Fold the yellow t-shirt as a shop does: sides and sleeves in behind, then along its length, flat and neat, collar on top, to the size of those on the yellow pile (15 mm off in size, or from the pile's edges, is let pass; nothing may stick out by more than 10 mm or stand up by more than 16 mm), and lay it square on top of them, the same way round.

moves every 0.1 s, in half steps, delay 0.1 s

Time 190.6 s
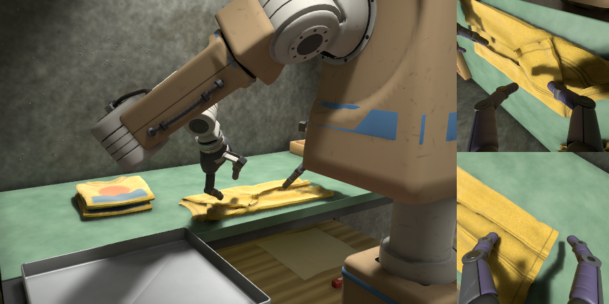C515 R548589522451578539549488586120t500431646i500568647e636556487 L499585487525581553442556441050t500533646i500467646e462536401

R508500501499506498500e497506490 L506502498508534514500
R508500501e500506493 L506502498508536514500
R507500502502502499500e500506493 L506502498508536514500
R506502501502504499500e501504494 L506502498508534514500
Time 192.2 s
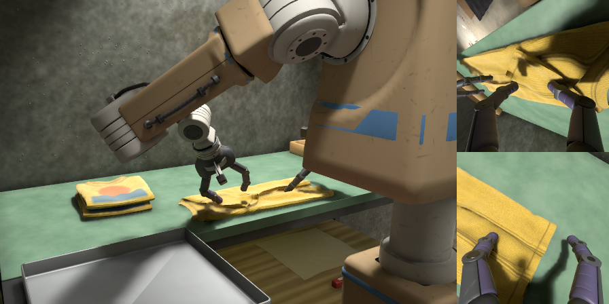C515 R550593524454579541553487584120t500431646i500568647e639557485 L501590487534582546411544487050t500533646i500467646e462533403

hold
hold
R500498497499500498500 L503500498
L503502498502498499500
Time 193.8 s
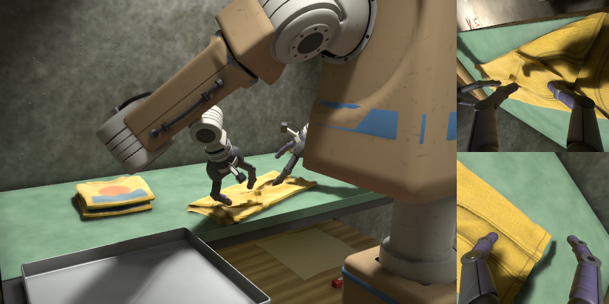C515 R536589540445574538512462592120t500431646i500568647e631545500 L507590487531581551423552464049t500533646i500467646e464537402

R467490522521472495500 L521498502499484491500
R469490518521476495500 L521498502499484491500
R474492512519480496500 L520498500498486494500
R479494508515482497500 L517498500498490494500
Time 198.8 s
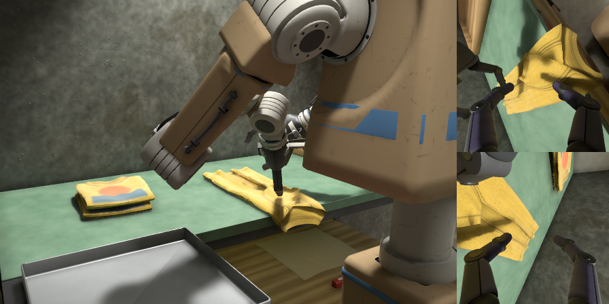C515 R522572519423558526444419517070t500455646i500541647e633531511 L530579487518575564498565424066t500542646i500460646e477546410

R554506463483514500500i500502500 L480500470500486490500
R556508462483516500500t500502500 L479502468501486492500
R558510460483516500500 L478504467501486492500
R560512456483514500500t500501500 L477506465500486490500
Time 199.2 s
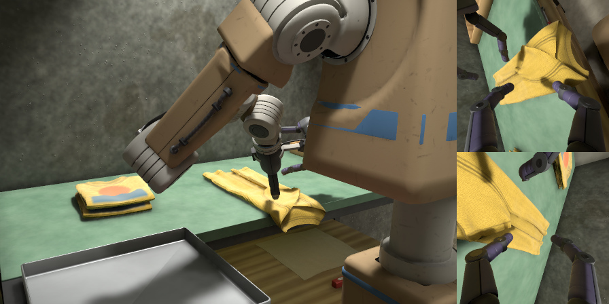C515 R534574511426562527447422534066t500457646i500540647e642534510 L525579481517573566511565425066t500542646i500459646e472546403

R561514455483514500500 L476508463500486490500
R558516458483516500500 L480510465501486492500
R555516457483516500500e539506486 L482510471501486492500e503516429
R549516462484512499500e538504487 L485510476501488492500e509516434
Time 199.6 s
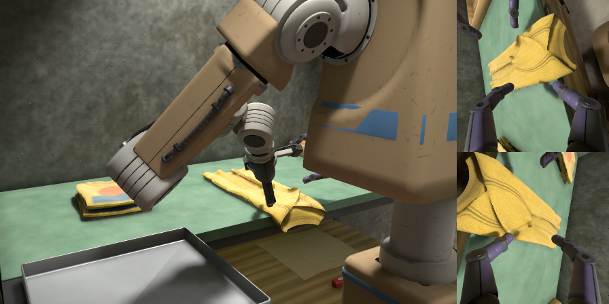C515 R547577503429565527452427549066t500458646i500540647e652537506 L520582473515572568523564427066t500542646i500459646e470548389

R545514470486512501500e535506484 L486510481502488493500e510514443
R538516477487512499500 L489512485502490493500
R533516481488510501500 L490514490501490494500
R524518485491508501500 L492516493502492496500
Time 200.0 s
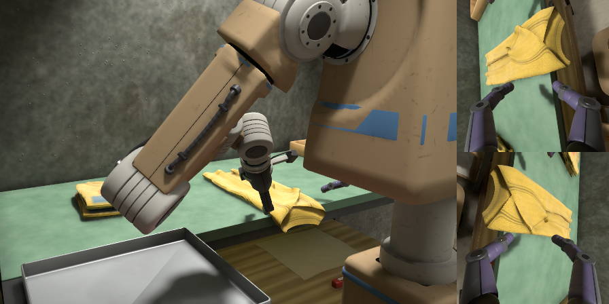C515 R557581496431568526457433561066t500458646i500540647e660538503 L517585469513571570533563430066t500542646i500459646e472551377

R520524490493506500500 L495518494502494496500
R516528491494504499500 L495518494500494497500
R514532492497504500500 L496518495
R511532495 L498518497
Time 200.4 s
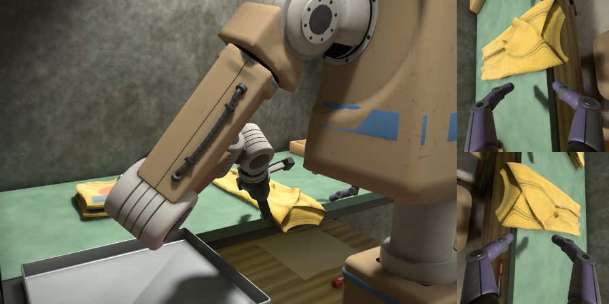C515 R562586494433569525461437567066t500458646i500540647e665541498 L516589468511570570539562432066t500542646i500459646e475553370

R509530496 L499520496
R503524498 L500516497
R499522498 L502516499
R496518498 L502514503
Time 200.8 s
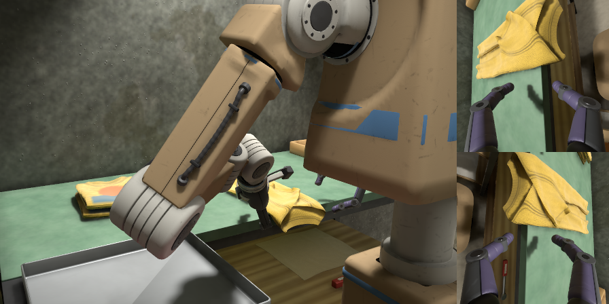C515 R563593493433570526461438568066t500458646i500540647e668544493 L515594468511570570539562432066t500542646i500459646e477554367

R496514498 L502512503
R497508500 L503508500
hold
hold
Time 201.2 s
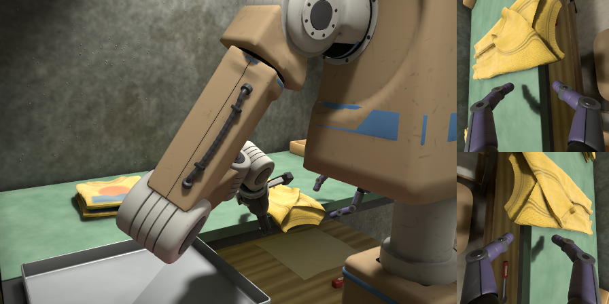C515 R562597493433569526461437568066t500458646i500540647e667546492 L516597468511570570539562432066t500542646i500459646e479555367

hold
R493502500 L505500506503500500500
R484504502 L508504511
R480504503 L512504513
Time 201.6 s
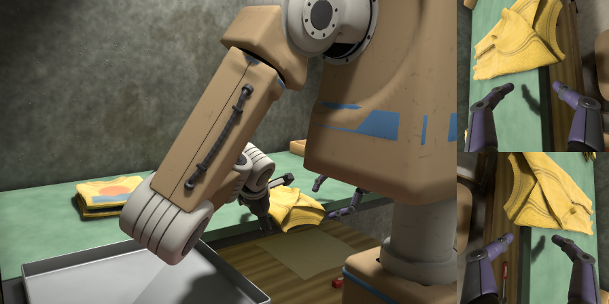C515 R561598494433569526461437568066t500458646i500540647e667546492 L516597469511569571539563433066t500542646i500459646e480555367

R481502501 L515502514
R483500500 L515500514
R482498496 L517498513
R482496493 L520498510
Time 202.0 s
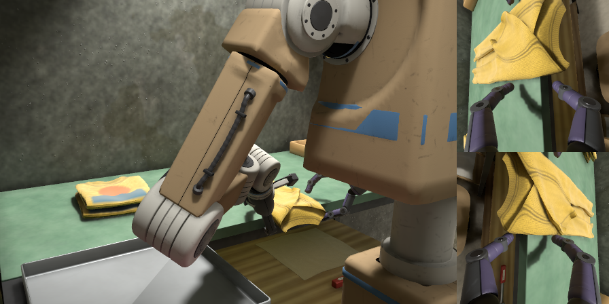C515 R557598494433569526461437568066t500458646i500540647e663548492 L519598473511569571539563433066t500542646i500459646e483558370

R482496493 L520498510
R480498493 L520498510
R481496491e476504505 L520498510
R491496494 L514498505
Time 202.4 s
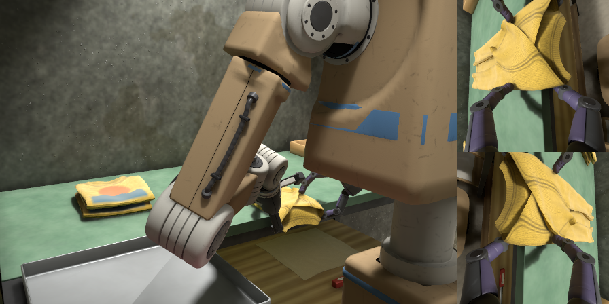C515 R553598493433569526461437568066t500458646i500540647e658550492 L523598476511569571539563433066t500542646i500459646e487560373

R498498497
hold
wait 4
L499498498
hold
